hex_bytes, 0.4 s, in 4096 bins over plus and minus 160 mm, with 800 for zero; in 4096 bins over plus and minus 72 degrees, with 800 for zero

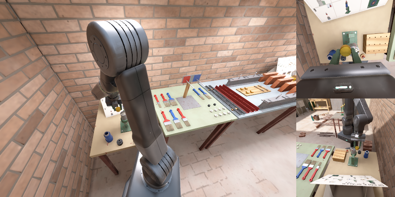R -221 533 495, -3 99 14, 97 0 25, 35. Base. Camera 768, 0 66 75, 100 0 0

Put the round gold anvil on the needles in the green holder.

72094B891800800800C50800800800
